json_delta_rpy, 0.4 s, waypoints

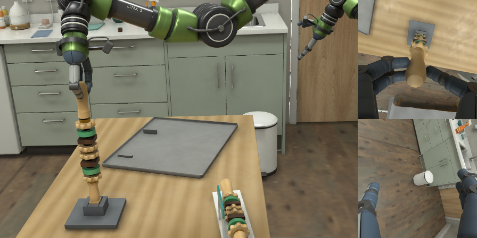R 496 -230 240, 83 -12 -54, 38 -58 72, 126, tips 0 -75 146, 12 74 147, -12 74 147. L 318 851 323, 5 -2 -100, -76 65 -5, 22, tips 0 20 129, 12 -19 130, -12 -19 130. Base. Camera -695 1393 675, 72 -59 -35, -65 -76 -6

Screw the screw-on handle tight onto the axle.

{"right": {"position": {"x": 0.0, "y": -0.7, "z": -0.1}, "rotation": {"roll": 0.0, "pitch": 0.0, "yaw": 0.1}, "thumb": {"thumb_x": 0.0, "thumb_y": 0.1, "thumb_z": 0.0}, "index": {"index_x": 0.0, "index_y": -0.1, "index_z": 0.0}, "middle": {"middle_x": 0.0, "middle_y": -0.1, "middle_z": 0.0}}, "left": {"position": {"x": -1.0, "y": 1.3, "z": 0.4}, "rotation": {"roll": 0.5, "pitch": 0.3, "yaw": -45.5}, "grip": 0.15, "thumb": {"thumb_x": 0.0, "thumb_y": -0.4, "thumb_z": -0.5}, "index": {"index_x": 0.0, "index_y": 0.5, "index_z": -0.2}, "middle": {"middle_x": 0.0, "middle_y": 0.0, "middle_z": -0.2}}, "base": {"forward": 0.1, "left": -0.1, "turn_left": 0.0}}
